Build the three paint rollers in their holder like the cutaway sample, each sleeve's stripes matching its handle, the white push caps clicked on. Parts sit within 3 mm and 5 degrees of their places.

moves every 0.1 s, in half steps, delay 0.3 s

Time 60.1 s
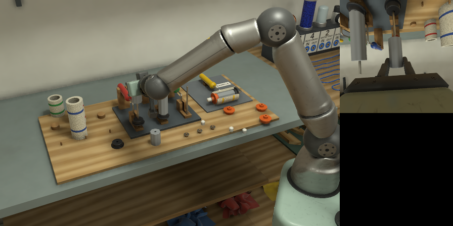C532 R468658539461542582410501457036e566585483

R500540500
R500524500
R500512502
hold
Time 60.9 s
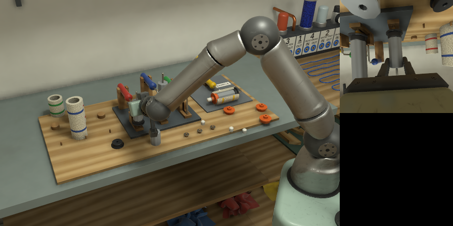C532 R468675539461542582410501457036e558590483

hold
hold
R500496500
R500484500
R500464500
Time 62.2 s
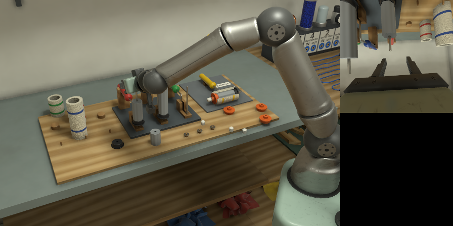C532 R462654540454545577414501448056e567585484

R425502514493462495500
R429506516493462493500
R429510514495462493500
R429512516495464495500
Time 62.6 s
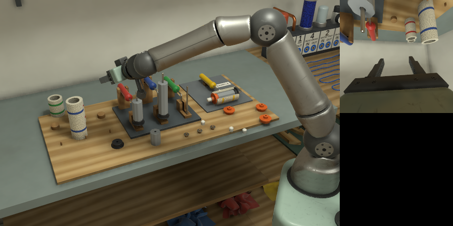C532 R444650544437551559431501427070e564587490

R429518514495464493500
R431522515495462493500
R429528516497462492500
R429536516497464492500
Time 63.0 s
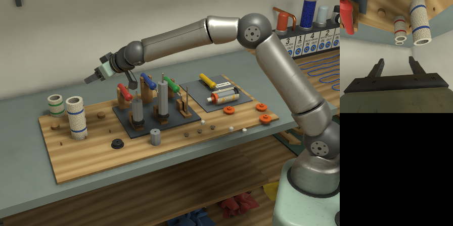C532 R429652548427556539454501411070e558595505

R431554515497464492500
R442564516499466494500
R463560509499476496500
R484544502500486498500
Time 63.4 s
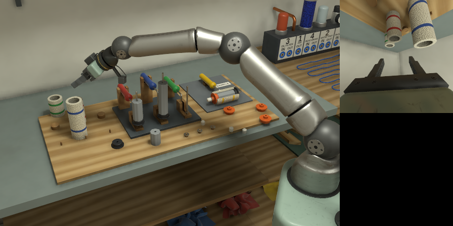C532 R413659551423562516480500402070e549616525

R496520503
hold
hold
hold
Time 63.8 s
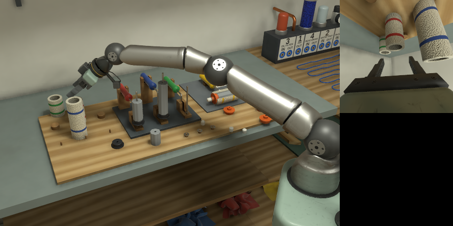C532 R407670553424564503495500400070e539637528

R500500500
hold
Re499488490
Re498480484
Re496482482
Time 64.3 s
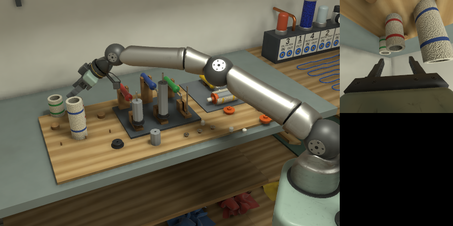C532 R406670553423564503495500400070e539638528

R500502500e496486482
Re496486482
Re496488482
Re494490483
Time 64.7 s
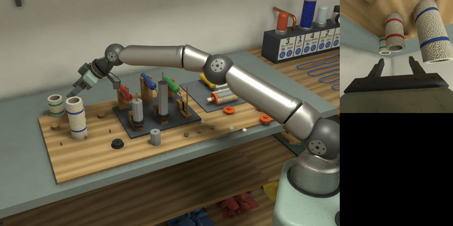C532 R406670553423564504495500400070e538635525

R500500500
hold
hold
hold
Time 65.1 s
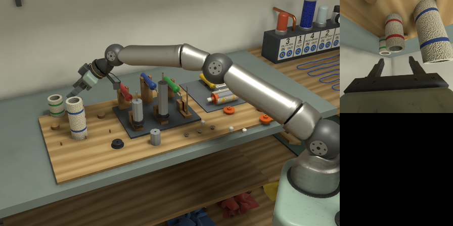C532 R406670553423564504495500400070e537632521

R500510500
R500522500
R502536500
R502544498
R500544500
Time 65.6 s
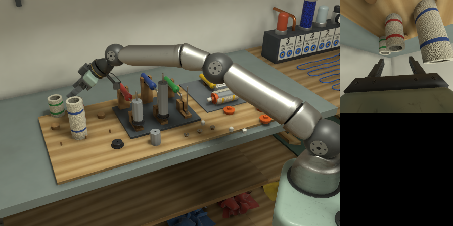C532 R407671553423564504495500400070e537632521

R500538500
R500526500
R500516500
R500508500
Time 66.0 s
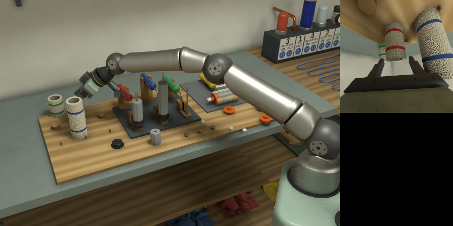C532 R407680553423564504495500400070e537633523

hold
hold
R500500502500500500482
hold
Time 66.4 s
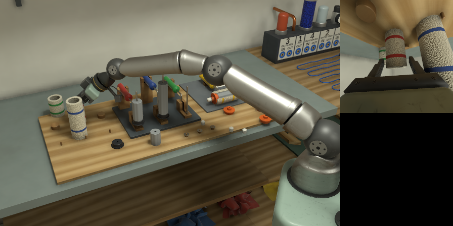C532 R407684553423564503495500400070e537635523

R500500500
hold
R500498500
R500488500500500500495
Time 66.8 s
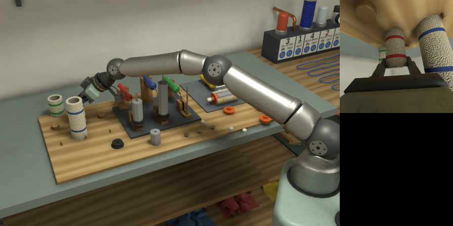C532 R407684553423564503495500400055e537635523

R502472500
R508446499500506500500
R516426496500514500500
R533416490500524498500
R551420487500532498500
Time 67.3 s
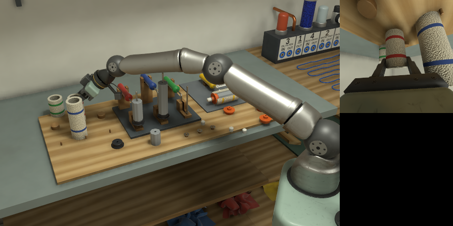C532 R407680553423564504495500400055e537633523

R561426486502536500500
R563436488500536500500
R561444488500536498500
R563450488500536498500
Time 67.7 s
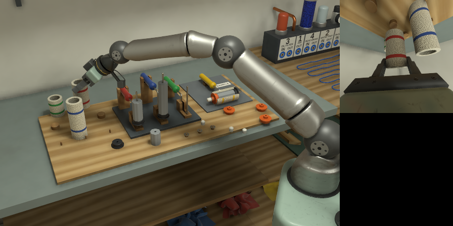C532 R415662551426564519475500403055e543615514

R563454486500538500500
R565458485500538500500
R565460485502536498500
R567462485502536498500
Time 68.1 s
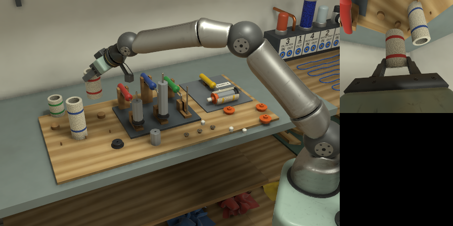C532 R429650548434564538450500413055e551598497

R572464482500538498500
R578466481500538500500
R584472481500536500500
R588482478502532498500
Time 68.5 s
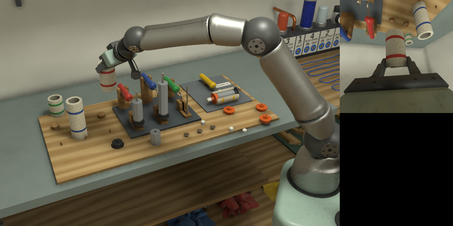C532 R444641544447564555428499431055e558590480

R572502482502526498500
R551522487500518498500
R525544493500510498500
R509554495
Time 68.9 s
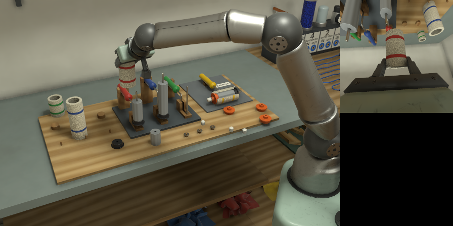C532 R463635540462564567413499451055e568584470

R499552496500502498500
R500540500
R498520500
R500506500
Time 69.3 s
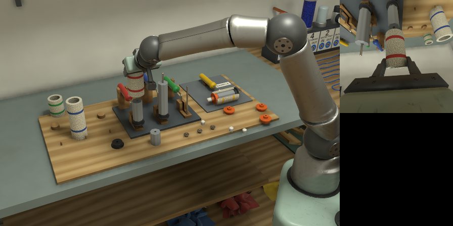C532 R468645539467564569410500457055e569583467

hold
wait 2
R500504500
R500510500
R498512500
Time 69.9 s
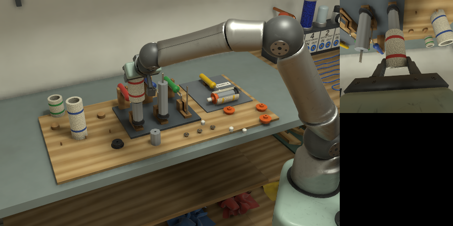C532 R468649539468565569409500458055e567584466

R498510500
R500510500
R502510500
R500508500
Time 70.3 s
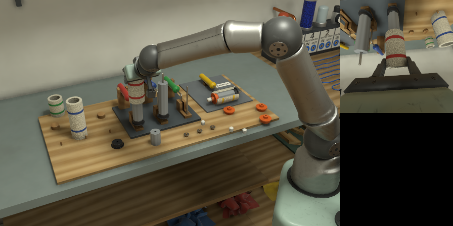C532 R468651539468565569409500457055e567585466

hold
hold
R500502498
R500514498
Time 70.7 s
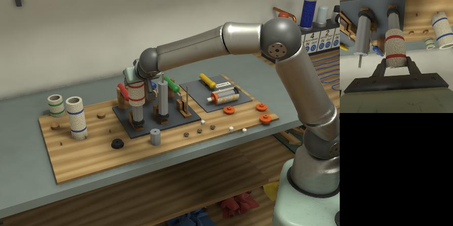C532 R468653539468565569409500458055e566585465

R500528500
R500544500
R500554500
R500556500
R502552500
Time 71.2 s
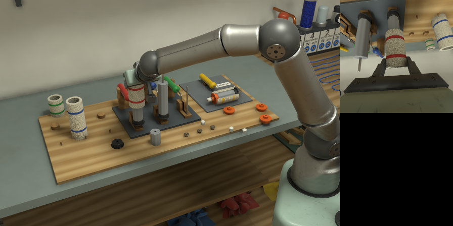C532 R468656539468565569409500457055e565586465

R502540500
R500526500
R500518500
R500516500
